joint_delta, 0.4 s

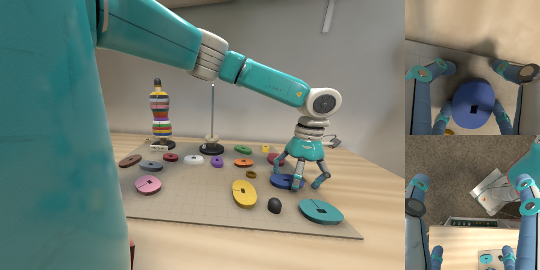R joints 138 63 -99 99 -35 112 148, 312 -222 439, -28 -20 -94, -9 98 -19, 126, tips 0 -73 123, 72 0 123, 0 72 123, -72 0 123. L joints 82 40 -93 73 -84 68 -24, 540 197 20, -1 0 -100, 30 -95 0, 74, tips 0 41 123, 37 0 123, 0 -46 123, -46 0 123. Torso joints 445. Base. Head 56 18. Camera 130 77 262, 54 78 -31, 82 -57 0

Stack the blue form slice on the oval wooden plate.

L505504502507502504503488t500503500i507500500m500505499r505500499 B500500500 E499500
